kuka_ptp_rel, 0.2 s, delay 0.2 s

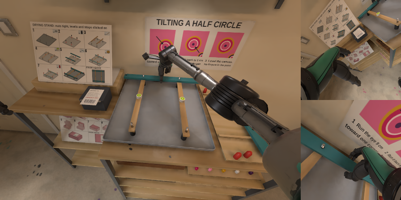R joints 75 20 -56 40 36 -62 39, 734 -265 68, -1 0 -100, 94 -34 -1, 49, tips 15 15 124, 24 80 125, 6 79 125, -10 42 57, -22 41 53. L joints 57 105 -44 130 98 -54 9, 398 323 218, 0 -1 -100, -93 37 0, 96, tips 15 12 123, 21 -106 124, 4 -106 125, -13 -107 122, -28 -104 102. Torso joints 280. Base. Head -15 38. Camera 122 -22 490, 70 -21 -68, -26 -97 2

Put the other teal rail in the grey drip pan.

R: PTP_REL {A1 0.47, A2 0.36, A3 0.23, A4 0.88, A5 0.10, A6 -1.06, A7 -0.08}
R: GRIP(55.6)
R: SET_ring({ring_x 0.0, ring_y -0.2, ring_z 1.8})
L: PTP_REL {A1 0.01, A2 0.05, A3 -0.02, A4 0.03, A5 0.03, A6 0.03, A7 -0.02}
